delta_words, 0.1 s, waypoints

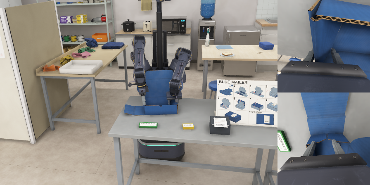R 2 830 1787, 10 99 -3, 1 3 100, 58. L 227 876 1834, 1 88 48, -100 1 0, 53. Base. Camera 912, -2 39 92, 100 5 0

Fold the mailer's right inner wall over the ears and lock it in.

R right 2 down 13 away 3 tipaway 0 open 1 L right 5 down 2 tipleft 1 close 33 B501500500
